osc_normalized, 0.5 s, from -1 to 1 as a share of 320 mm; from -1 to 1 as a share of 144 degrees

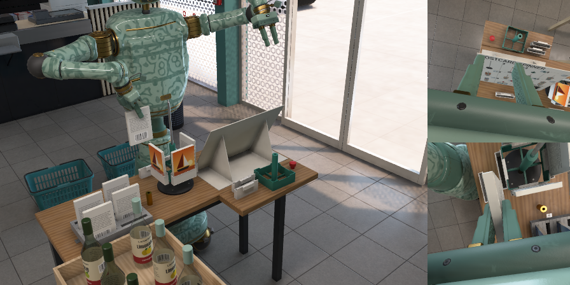R 350 -246 1093, 2 36 -93, 100 1 2, 12. L 520 319 1316, 46 0 -89, 0 -100 -1, 40. Base. Camera 1816 -949 1772, -72 52 -46, 60 80 -3

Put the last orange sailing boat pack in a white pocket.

[0.008, 0.266, -0.194, 0.001, -0.001, 0.000, 0.85, 0.000, 0.000, 0.000, 0.000, 0.000, 0.000, 0.27, 0.000, 0.000, 0.000]
